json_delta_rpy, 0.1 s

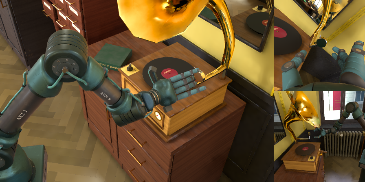R 177 -682 1032, 50 -86 -13, -57 -44 69, 77, tips 0 -49 145, 35 98 133, 12 47 147, -12 47 147, -35 98 133. Camera -673 -360 1840, 71 -12 -69, -16 -99 0

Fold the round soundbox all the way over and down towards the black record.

{"arm": {"position": {"x": 2.3, "y": -3.5, "z": -0.6}, "rotation": {"roll": 0.2, "pitch": -4.1, "yaw": -0.8}, "grip": 0.62}}
